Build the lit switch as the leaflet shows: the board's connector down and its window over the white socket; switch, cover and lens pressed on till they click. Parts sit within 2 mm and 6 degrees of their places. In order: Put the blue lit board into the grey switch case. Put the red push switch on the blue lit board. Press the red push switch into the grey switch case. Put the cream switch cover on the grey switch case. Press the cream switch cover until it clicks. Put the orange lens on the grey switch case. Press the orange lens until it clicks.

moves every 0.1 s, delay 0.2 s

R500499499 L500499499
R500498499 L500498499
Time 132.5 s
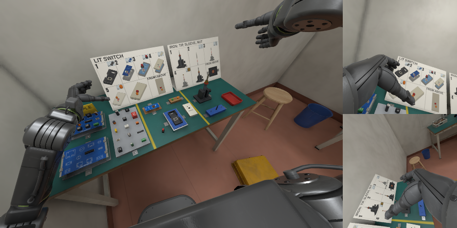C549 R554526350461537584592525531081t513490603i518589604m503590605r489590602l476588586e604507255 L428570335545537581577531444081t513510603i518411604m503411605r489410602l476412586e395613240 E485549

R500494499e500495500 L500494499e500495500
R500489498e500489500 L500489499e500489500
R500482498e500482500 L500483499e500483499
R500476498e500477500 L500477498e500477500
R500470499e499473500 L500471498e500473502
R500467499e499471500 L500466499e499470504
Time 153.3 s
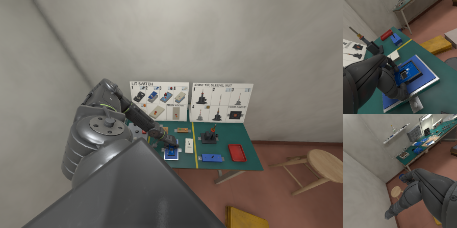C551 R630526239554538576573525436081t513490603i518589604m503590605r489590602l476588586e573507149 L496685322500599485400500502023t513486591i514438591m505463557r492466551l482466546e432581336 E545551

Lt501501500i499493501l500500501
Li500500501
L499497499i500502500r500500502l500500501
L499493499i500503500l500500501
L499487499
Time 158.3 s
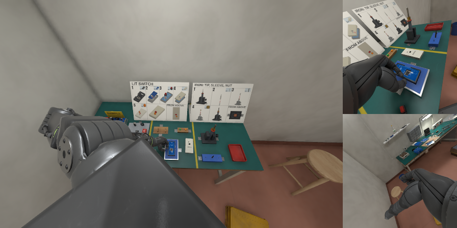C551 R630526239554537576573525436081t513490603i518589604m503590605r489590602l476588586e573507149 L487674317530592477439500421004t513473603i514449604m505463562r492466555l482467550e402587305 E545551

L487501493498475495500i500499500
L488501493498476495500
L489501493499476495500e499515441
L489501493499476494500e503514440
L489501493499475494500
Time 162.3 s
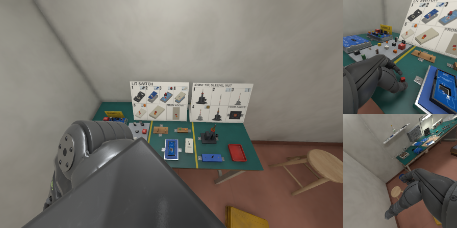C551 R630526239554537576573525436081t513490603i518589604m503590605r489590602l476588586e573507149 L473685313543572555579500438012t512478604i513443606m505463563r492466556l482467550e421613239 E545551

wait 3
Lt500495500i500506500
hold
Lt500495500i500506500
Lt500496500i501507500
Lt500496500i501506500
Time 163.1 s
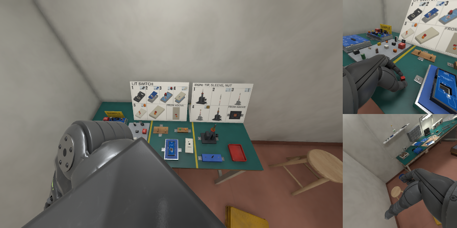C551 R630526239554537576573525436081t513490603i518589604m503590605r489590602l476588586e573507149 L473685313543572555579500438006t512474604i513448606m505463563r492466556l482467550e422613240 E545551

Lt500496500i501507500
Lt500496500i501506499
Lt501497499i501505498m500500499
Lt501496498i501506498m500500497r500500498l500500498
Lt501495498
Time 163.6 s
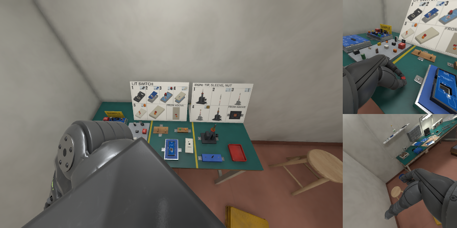C551 R630526239554537576573525436081t513490603i518589604m503590605r489590602l476588586e573507149 L473685313543572555579500438000t513471605i514454606m505463563r492466556l482467550e422613240 E545551

Lt500495498i500504498m500500497r500500497
Lm500500498l501499498
L499498500
L499495500m500500499r500499498e495498503
L500490500500503500500e488495507
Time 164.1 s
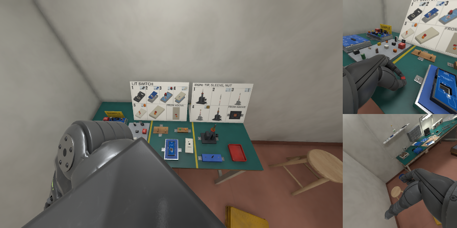C551 R630526239554537576573525436081t513490603i518589604m503590605r489590602l476588586e573507149 L473685313543572555579500438000t513471604i514454605m505463559r492466553l482467548e422613240 E545551

L500485501500509500500
L502481503500515500500
L504478504500519500500
L507478505500522500500
L511479506500523500500
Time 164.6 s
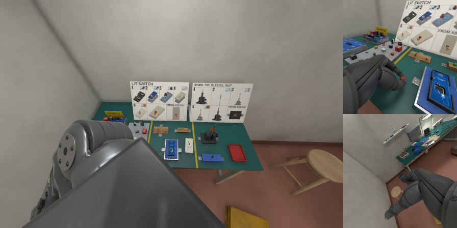C551 R630526239554537576573525436081t513490603i518589604m503590605r489590602l476588586e573507149 L473680313548572550572500431000t512471604i514454605m505463558r492465551l483466547e416611242 E545551

L515481507500523500500
L518484508500523499500e478489534
L520487508500523499500e481491538
L521489509500523499500e484492541
L522491509500523500500e488493542
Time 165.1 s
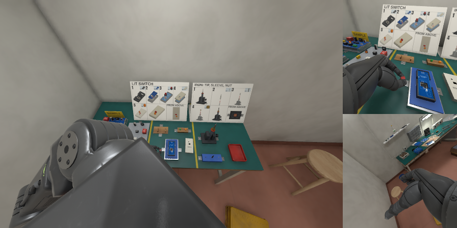C551 R630526239554537576573525436081t513490603i518589604m503590605r489590602l476588586e573506149 L479672315561572533547500412000t512471604i514454605m505463558r492465551l483466547e406604252 E545551

L523492510500523500500e491494544
L524494510500523500500e494495545
L524496510500523500500e497495546
L522500509500521499500e500497542
L518505508500517499500
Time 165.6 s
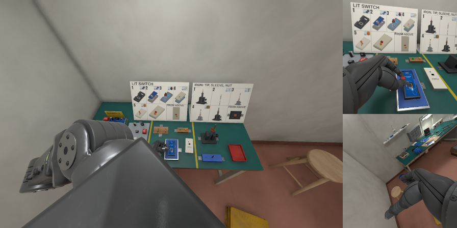C551 R630526239554537576573525436081t513490603i518589604m503590605r489590602l476588586e573507149 L489669318568572512517500401000t512471604i514454605m505463558r492465551l483466547e401602269 E545551

L512507505500512500500
L506505503500507500500
hold
hold
hold
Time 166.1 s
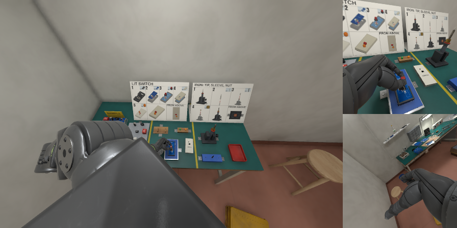C551 R630526239554537576573525436081t513490603i518589604m503590605r489590602l476588586e573506149 L495671320570572498498500400000t512471604i514454605m505463558r492465551l483466547e402602281 E545551

hold
L500506500498498500500
L500512501497496501500
L501517501496495501500
L501518501496495501500
L500516500
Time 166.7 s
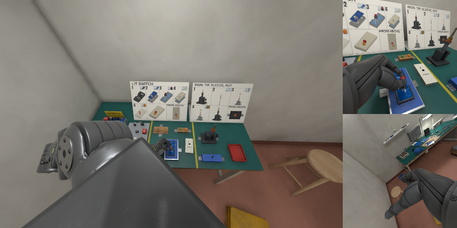C551 R630526239554537576573525436081t513490603i518589604m503590605r489590602l476588586e573506149 L495673320570572498499498400000t512471604i514454605m505463558r492465551l483466547e403603281 E545551

L499513500
L499509500
L499506500
L500504500
hold
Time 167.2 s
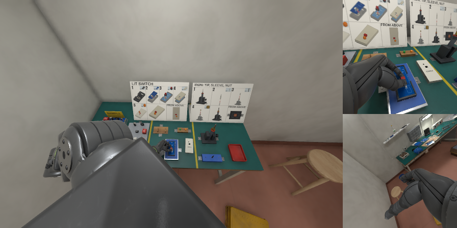C551 R630526239554537576573525436081t513490603i518589604m503590605r489590602l476588586e573507149 L495679320569572499503495400000t512471604i514454605m505463558r492465551l483466547e405607279 E545551

hold
hold
L500496500
L500492500
L500487500e494491509
L499484500e493490510
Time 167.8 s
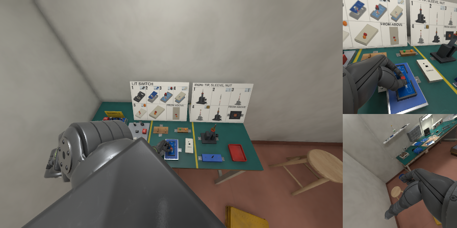C551 R630526239554537576573525436081t513490603i518589604m503590605r489590602l476588586e573507149 L495680320569572499503495400000t513471604i514454605m505463558r492465551l483466547e406607279 E545551

L499486499e494491509
L500489499
hold
hold
hold
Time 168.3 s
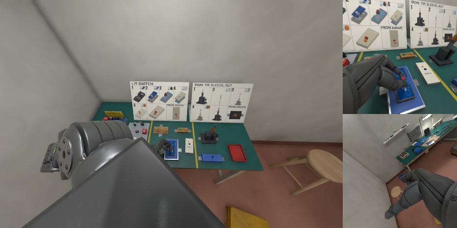C551 R630526239554537576573525436081t513490603i518589604m503590605r489590602l476588586e573507149 L495674320569572498503495400000t512471604i514454605m505463558r492465551l483466547e404604282 E545551

hold
L500503500t502496499m500500499l500500499
L500507500501500501500
L500510500
L500510500501501501500
L499510500
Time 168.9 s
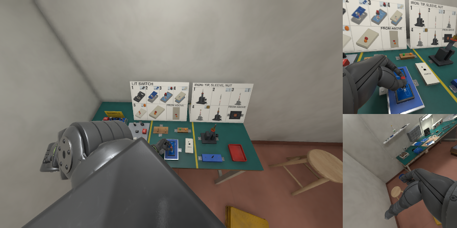C551 R630526239554537576573525436081t513490603i518589604m503590605r489590602l476588586e573506149 L495675320569572499503495400000t513471604i514454605m505463557r492465551l482466546e404604282 E545551

L499510500
L499508500
L500506500
L500504500t500495499i501504499
hold
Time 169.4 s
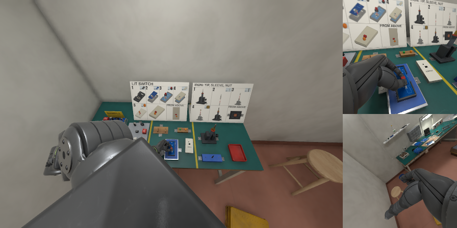C551 R630526239554537576573525436081t513490603i518589604m503590605r489590602l476588586e573506149 L495679320568573499502496400000t514471604i514454605m505463557r492465551l482466546e405607280 E545551

hold
hold
Lt499497499i500504499
Lt500499500i500501500
Lt500501500i500499500
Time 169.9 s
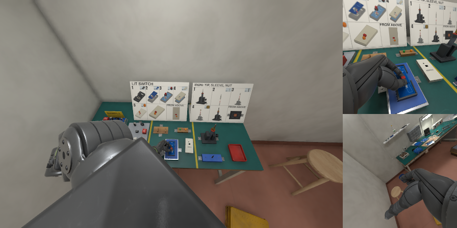C551 R630526239554537576573525436081t513490603i518589604m503590605r489590602l476588586e573507149 L495680320568573499502496400000t514471604i514454606m505463557r492465551l482466546e406607279 E545551

Lt500501500i500498500
Lt500502500i500498500
Lt500503500i500497500
Lt500506500i499493500m500500501r500500501l500500501
Li499492500m500501503r500500502
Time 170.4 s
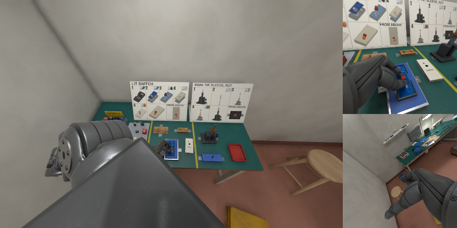C551 R630526239554537576573525436081t513490603i518589604m503590605r489590602l476588586e573507149 L495680320568573499502496400002t514472604i514452606m505463557r492465551l482466546e406607279 E545551

Lt499503500l500501502
Lm500501503r500500502l500501502
Lm500500502l500501502
Lr500500502
L499498499m500499501l500500501
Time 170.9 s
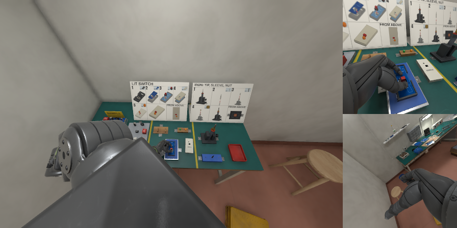C551 R630526239554537576573525436081t513490603i518589604m503590605r489590602l476588586e573506149 L496680320568573499502496400011t513478604i513444606m505464560r492466553l482467548e406607279 E545551

L499494498l500500501
L499489497r500501501
L499486494m500500501
L499487492
L499491489
L499497488e498498495
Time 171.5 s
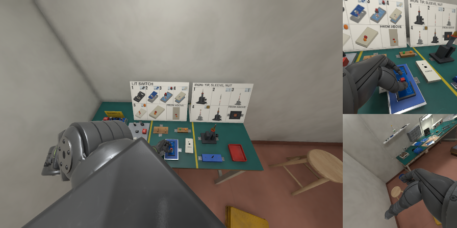C551 R630526239554537576573525436081t513490603i518589604m503590605r489590602l476588586e573506149 L495677319568573499502496400012t513478604i513443606m505463562r492466555l482468550e405606280 E545551

L500502490
L500507493
L500509497
L500509499
L499510499
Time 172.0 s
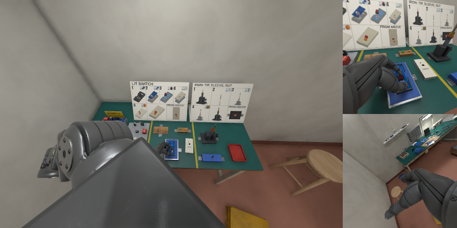C551 R630526239554537576573525436081t513490603i518589604m503590605r489590602l476588586e573507149 L495676316568573499502496400012t513478604i513444606m505464563r492467555l482468550e404605278 E545551

L499511500i498498500
hold
L500509499i498496500
L500504499i497495501
L500498499
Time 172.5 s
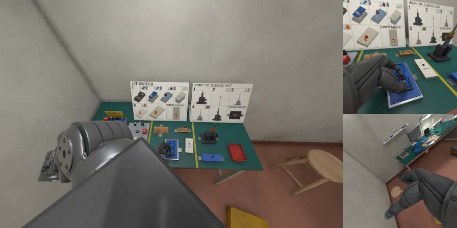C551 R630526239554537576573525436081t513490603i518589604m503590605r489590602l476588586e574507150 L495677316569572500502498400010t513478604i515447604m505463563r492467555l482468550e405606277 E545551

L500492499i497494502
L500489500i496495501
L500490500
Li500501500
Li501503500
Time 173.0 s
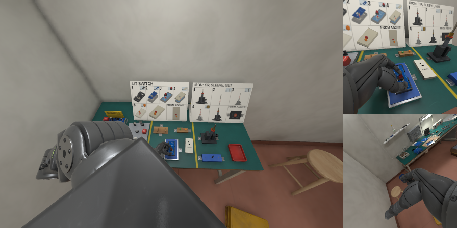C551 R630526239554537576573525436081t513490603i518589604m503590605r489590602l476588586e573506149 L495675315568573499502496400013t513478604i512441606m505463563r492467555l482468550e403605277 E545551

hold
hold
hold
L500506500
L500512500e505506498
L500515500
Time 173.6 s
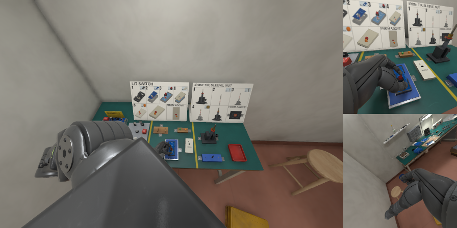C551 R630526239554537576573525436081t513490603i518589604m503590605r489590602l476588586e573506149 L495674315568573499502496400012t513478604i513443606m505463563r492467555l482468550e403604278 E545551

L499514500
L499513499
L499513499i498497500
Li498495501
hold
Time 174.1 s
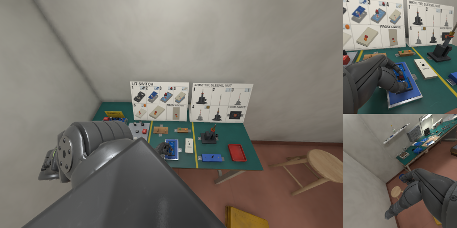C551 R630526239554537576573525436081t513490603i518589604m503590605r489590602l476588586e573507150 L495677316569573500502497400010t513478604i515447605m505463563r492467555l482468550e405606277 E545551

L500504500i497491502
L500496500i496489503
L500489501i495484504
L500486501i495485503
L500488501i497493501
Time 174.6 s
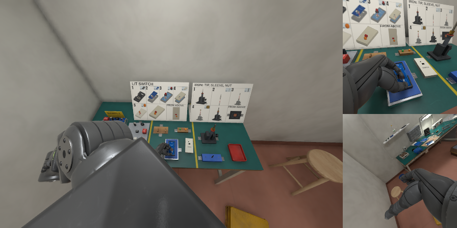C551 R630526239554537576573525436081t513490603i518589604m503590605r489590602l476588586e573507150 L495678316569573499502497400007t513478604i515452603m505463563r492467555l482468550e405606277 E545551

Li498496500
Li501504499
Li501506499
hold
hold
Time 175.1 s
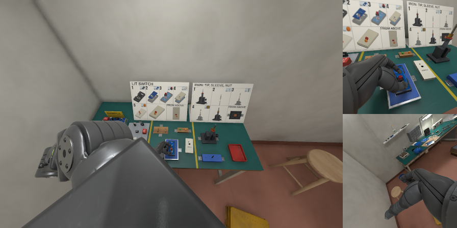C551 R630526239554537576573525436081t513490603i518589604m503590605r489590602l476588586e573506149 L495674315568573499502496400015t513478604i511437607m505463563r492467555l482468550e403604278 E545551

L499507500i500502500
L499513500e505507498
L500516499
L500515500
L499514499
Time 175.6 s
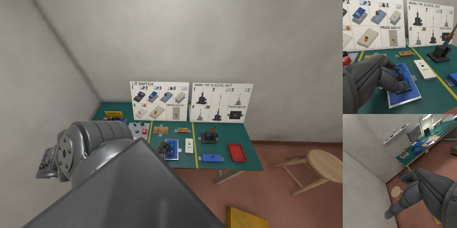C551 R630526239554537576573525436081t513490603i518589604m503590605r489590602l476588586e573507149 L495675315568573499502496400012t513478604i512443606m505463563r492467555l482468550e404605277 E545551

L499515499i499496500
L500514499i498492501
L501508502i497487503
L500499503i496482505
L500490503i496481504
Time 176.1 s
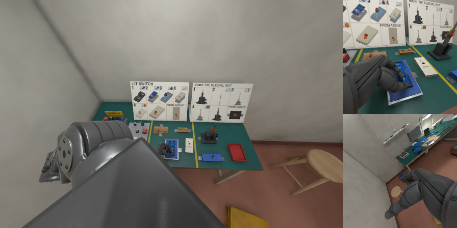C551 R630526239554537576573525436081t513490603i518589604m503590605r489590602l476588586e573507150 L495679316569573499502497400005t513478604i515456601m505463563r492467555l482468550e405607276 E545551

L500484503i496479504
L500484503i496480503
L500488501i499496501
L500493500i501507499
Li502510499
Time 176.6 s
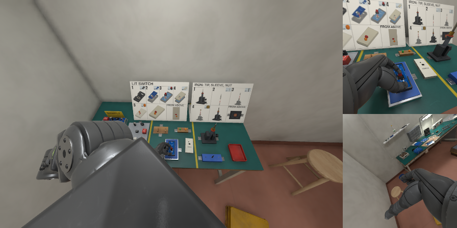C551 R630525239554537576573525436081t513490603i518589604m503590605r489590602l476588586e573506149 L495675315568573499502496400016t513478604i511435606m505463563r492467555l482468550e404605277 E545551

hold
hold
hold
L499498501500506500500i500501500
L500496503500513500500e495487526
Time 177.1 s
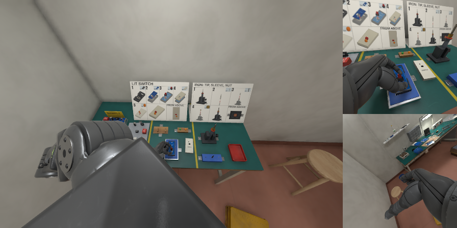C551 R630525239554537576573525436081t513490603i518589604m503590605r489590602l476588586e573506149 L495674315568573499502496400012t513478604i513442606m505463563r492467555l482468550e403604278 E545551

L500495505500520500500e494481537
L500496508501523500500e496480541
L500497509501525500500e498481539
L501498510501526500500
L501498509500526500500
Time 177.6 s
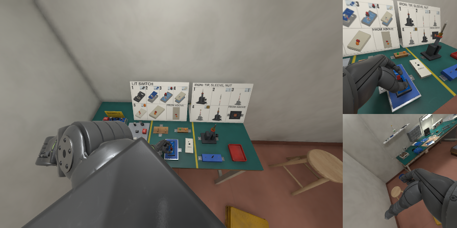C551 R630526239554537576573525436081t513490603i518589604m503590605r489590602l476588586e573507149 L495673316567573489488496401012t513478604i513443606m505463563r492467555l482468550e401599287 E545551

L501498509500526500500
L501499509500525500500
L501499509500525499500
L501499509500525499500
L502499509500526499500
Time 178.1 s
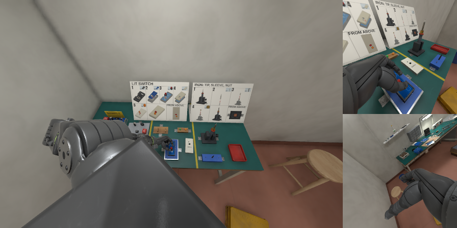C551 R630525239554537576573525436081t513490603i518589604m503590605r489590602l476588586e573506149 L496672319558573465451497413012t513478604i513443606m505463563r492467555l482468550e403594300 E545551

L502500509501526500500
L502500509501526500500e515504518
L501500509500525500500
L502500509500525500500
L502501508500525500500
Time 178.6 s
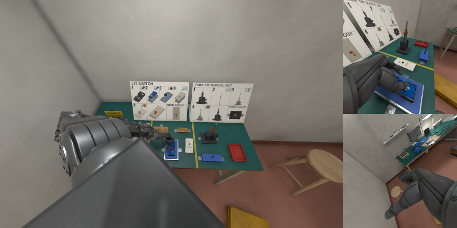C551 R630525239554537576573525436081t513490603i518589604m503590605r489590602l476588586e573506149 L496672322543573447423498436012t513478604i513443606m505463563r492467555l482468550e407593308 E545551

L502500508500526499500
L502501508500526499500
L502501508501526499500
L503502507501525500500
L503502506500525500500
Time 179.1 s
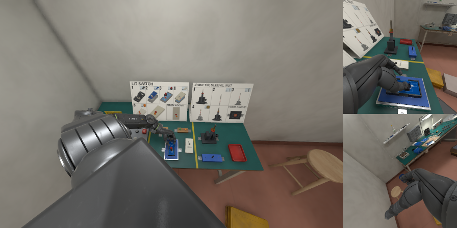C551 R630526239554538576573525436081t513490603i518589604m503590605r489590602l476588586e573506149 L496673325522572435406499467012t513478604i513443606m505463563r492467555l482468550e416598314 E545551

L502503505500523500500
L502504504500519500500
L501503502500513500500
hold
hold
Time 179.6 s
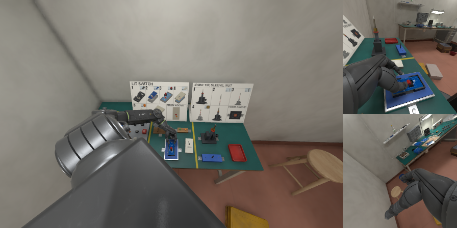C551 R630526239554538576573525436081t513490603i518589604m503590605r489590602l476588586e573506149 L497674328501572431400500499012t513478604i513443606m505463563r492467555l482468550e427603319 E545551

hold
hold
hold
L499503493500499501500
L499507486499499502500
L498510483498498502500
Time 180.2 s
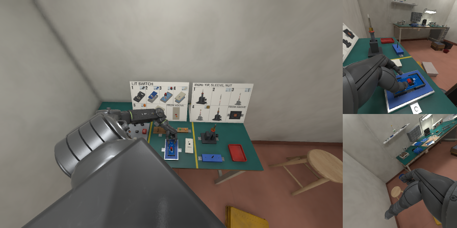C551 R630526239554537576573525436081t513490603i518589604m503590605r489590602l476588586e573507149 L497675328496572431400500505012t513478604i513443606m505463563r492467555l482468550e430604320 E545551

L498511484498498502500
L499511489
L499510494
L500507498
L500504499
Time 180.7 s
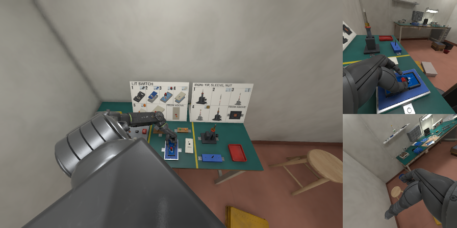C551 R630526239554537576573525436081t513490603i518589604m503590605r489590602l476588586e573507149 L496678323496571430400497503012t513478604i513443606m505463563r492467555l482468550e429605319 E545551

hold
hold
hold
hold
hold
Lt500496500i500506500
